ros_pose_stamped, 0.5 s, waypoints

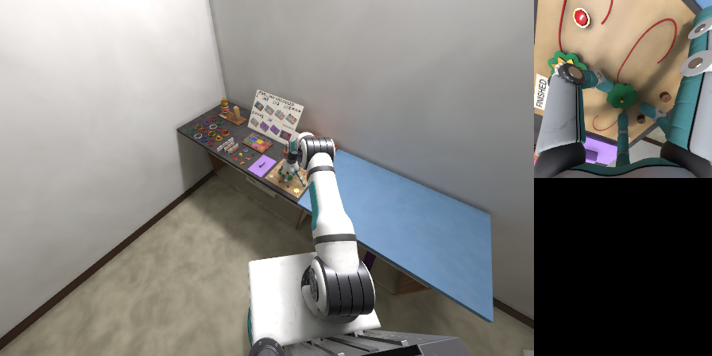R 721 -64 17, 0 0 -100, -38 92 -1, 52, tips 0 -34 136, 112 -36 130, 20 27 135, -20 27 135, -112 -36 130. Camera 20 176 916, 62 -9 -78, -14 -99 0
pose: {position: {x: 0.7214, y: -0.0645, z: 0.0169}, orientation: {x: -0.196, y: 0.981, z: -0.002, w: 0.001}}
gripper: {position: 0.0519}
thumb: {thumb_x: 0.0000, thumb_y: -0.0344, thumb_z: 0.1357}
index: {index_x: 0.1121, index_y: -0.0363, index_z: 0.1297}
middle: {middle_x: 0.0203, middle_y: 0.0272, middle_z: 0.1352}
ring: {ring_x: -0.0197, ring_y: 0.0271, ring_z: 0.1355}
little: {little_x: -0.1118, little_y: -0.0364, little_z: 0.1302}

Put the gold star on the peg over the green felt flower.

pose: {position: {x: 0.6618, y: -0.0775, z: 0.0535}, orientation: {x: -0.347, y: 0.938, z: 0.000, w: 0.003}}
gripper: {position: 0.0481}
thumb: {thumb_x: 0.0000, thumb_y: -0.0303, thumb_z: 0.1333}
index: {index_x: 0.1120, index_y: -0.0363, index_z: 0.1297}
middle: {middle_x: 0.0194, middle_y: 0.0263, middle_z: 0.1334}
ring: {ring_x: -0.0195, ring_y: 0.0264, ring_z: 0.1336}
little: {little_x: -0.1120, little_y: -0.0365, little_z: 0.1300}
